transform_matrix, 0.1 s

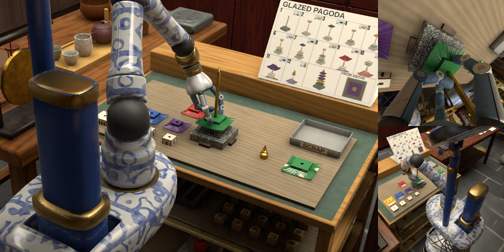R 508 -8 888, -1 -47 -88, 0 -88 47, 42, tips 0 16 116, 33 15 148, -32 15 148. Base. Camera -944 -722 1777, 76 42 -50, 50 -87 4
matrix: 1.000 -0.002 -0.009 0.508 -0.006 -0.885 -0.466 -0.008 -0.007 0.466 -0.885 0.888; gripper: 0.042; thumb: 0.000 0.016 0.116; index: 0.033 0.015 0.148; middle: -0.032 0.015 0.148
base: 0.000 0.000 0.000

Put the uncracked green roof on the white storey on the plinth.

matrix: 1.000 -0.001 -0.010 0.508 -0.006 -0.885 -0.465 -0.008 -0.009 0.465 -0.885 0.888; gripper: 0.057; thumb: 0.000 0.015 0.117; index: 0.045 0.022 0.148; middle: -0.044 0.022 0.148
